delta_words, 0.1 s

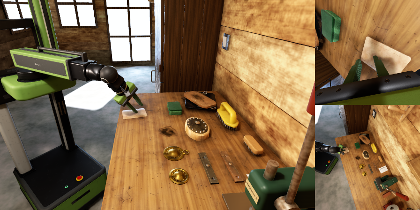R -102 464 879, 39 82 42, -56 57 -60, 36. Camera 495, 0 46 89, 100 0 0

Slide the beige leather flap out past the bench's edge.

R left 19 down 2 near 44 ccw 5 open 4
